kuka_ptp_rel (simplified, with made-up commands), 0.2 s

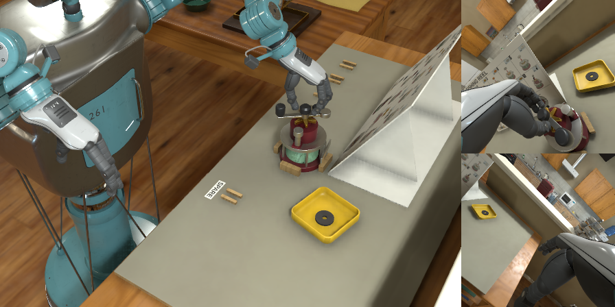R joints 141 69 -82 118 -85 99 -130, 433 -305 316, 0 0 -100, 100 0 0, 96, tips 15 -12 123, 21 106 124, 4 106 125. L joints 138 38 -119 109 78 -73 90, 566 196 164, 0 -1 -100, -95 -32 0, 28, tips 15 -25 125, 24 -68 125, 6 -69 125. Torso joints 220. Base. Camera 993 -702 944, -42 60 -68, 83 55 -3

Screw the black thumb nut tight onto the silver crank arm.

R: PTP_REL {A1 0.08, A2 -0.10, A3 0.04, A4 0.01, A5 0.05, A6 0.09, A7 0.11}
L: PTP_REL {A1 -0.53, A2 -9.13, A3 -1.31, A4 -7.84, A5 7.03, A6 -11.69, A7 19.26}
L: GRIP(28.5)
